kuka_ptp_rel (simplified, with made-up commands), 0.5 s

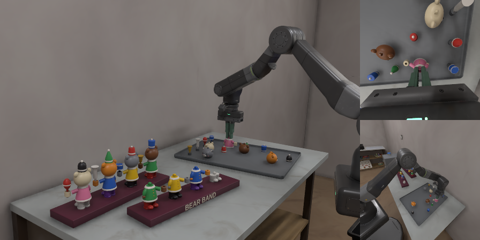R joints 25 61 56 0 63 -107, 621 -337 59, 0 0 -100, 99 -14 0, 7. Torso joints 441. Base. Camera 254 1192 458, 37 -91 -21, -93 -38 2

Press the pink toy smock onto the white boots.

PTP_REL {A1 -3.79, A2 -8.15, A3 5.50, A4 0.09, A5 2.80, A6 -6.31}
GRIP(0.0)
